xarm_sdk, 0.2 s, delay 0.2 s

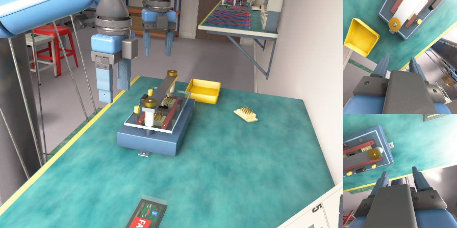R 305 -137 166, 0 -1 -100, -7 -100 1, 67. L 294 196 166, 0 0 -100, -85 -53 0, 57. Base. Camera 565 -693 425, -21 87 -45, 96 26 6
right.set_servo_cartesian([305.1, -137.4, 166.1, 179.6, -0.2, -4.0])
right.set_gripper_position(606)
left.set_servo_cartesian([294.2, 196.4, 166.0, -179.7, 0.1, -58.1])
left.set_gripper_position(515)
base.move(0.0, 0.0, 0.0)

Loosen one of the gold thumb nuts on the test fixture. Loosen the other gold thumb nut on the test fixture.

right.set_servo_cartesian([331.5, -112.8, 162.6, 180.1, -0.6, -51.7])
right.set_gripper_position(420)
left.set_servo_cartesian([323.7, 172.7, 163.1, -179.8, 0.2, -101.2])
left.set_gripper_position(414)
base.move(0.2, 0.1, 0.0)
